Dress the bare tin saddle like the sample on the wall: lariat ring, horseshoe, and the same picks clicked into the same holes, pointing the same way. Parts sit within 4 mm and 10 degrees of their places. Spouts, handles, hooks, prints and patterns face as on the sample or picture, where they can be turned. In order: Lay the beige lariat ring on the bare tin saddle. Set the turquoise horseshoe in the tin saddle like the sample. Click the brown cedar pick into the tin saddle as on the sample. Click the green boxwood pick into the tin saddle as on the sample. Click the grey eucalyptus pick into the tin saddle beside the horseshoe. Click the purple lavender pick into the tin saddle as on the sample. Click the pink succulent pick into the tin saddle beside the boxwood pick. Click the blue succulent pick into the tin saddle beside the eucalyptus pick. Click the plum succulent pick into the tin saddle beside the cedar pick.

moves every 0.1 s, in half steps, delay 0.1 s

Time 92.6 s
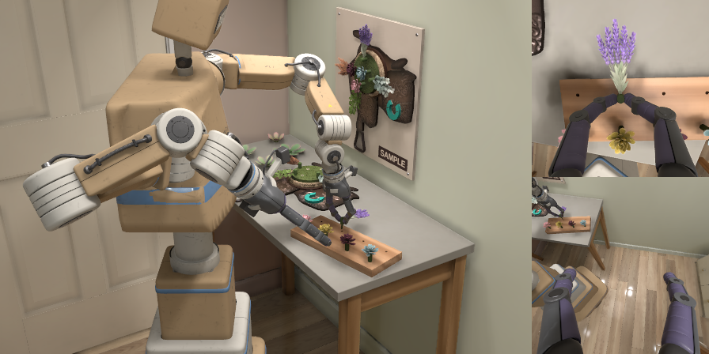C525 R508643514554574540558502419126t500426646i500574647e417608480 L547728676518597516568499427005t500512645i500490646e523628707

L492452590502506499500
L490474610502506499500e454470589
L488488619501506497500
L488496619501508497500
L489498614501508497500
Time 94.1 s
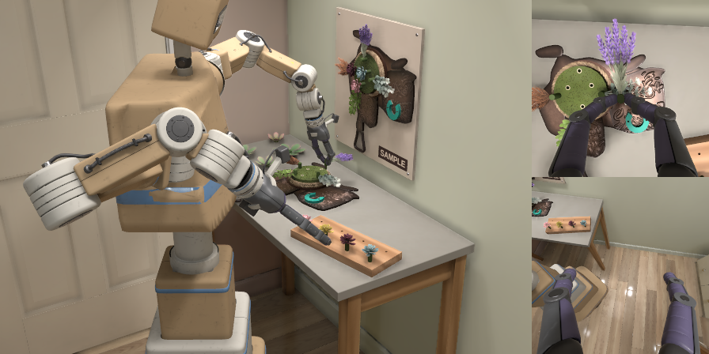C525 R508643515554574540558502419126t500426646i500574647e417609480 L542718759525596515554499416005t500512645i500490646e479621753

L492506595503506497500
L494512575
L496516547501504497500
L497516524
hold
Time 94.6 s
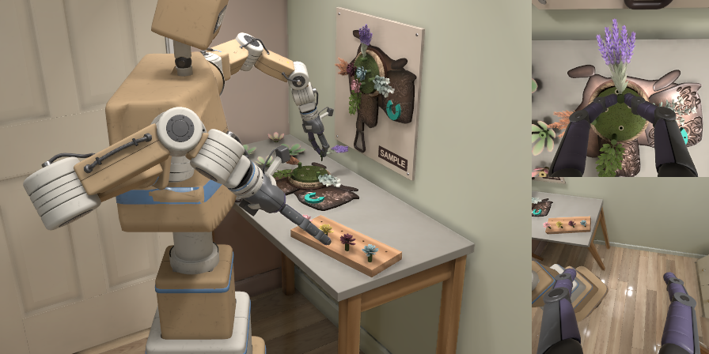C525 R508643515554574540558502419126t500426646i500574647e417609480 L541721782527595515550499413005t500512645i500490646e479623753

L498500501
hold
hold
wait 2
L499498496
hold
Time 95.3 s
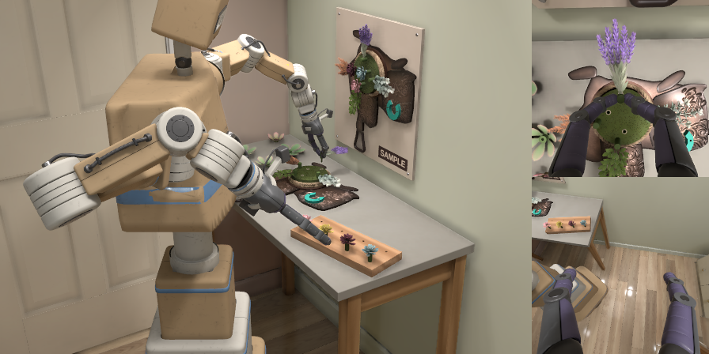C525 R508643515554574540558502419126t500426646i500574647e417609480 L540722783528595515550499413005t500512645i500490646e479624753

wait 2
L497498499t500484492i500525487
L497504499t500481490i500529484
L497508499t500480490i500529483
L499508498
L499508498
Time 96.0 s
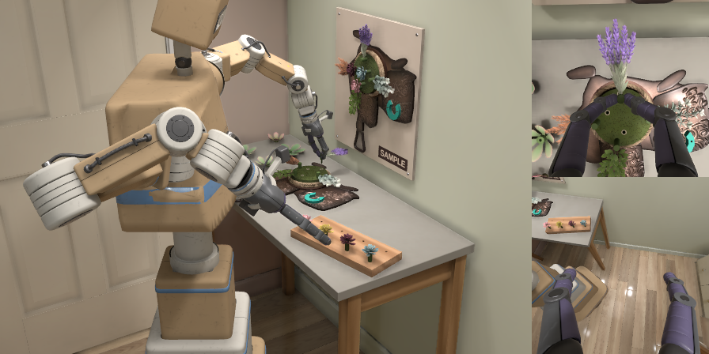C525 R508643515554574540558502419126t500426646i500574647e417609480 L540724782528595515550499413004t500511645i500490646e480625752

L497508499
L496508499
L497508499501500502500
L497510499
L499510498
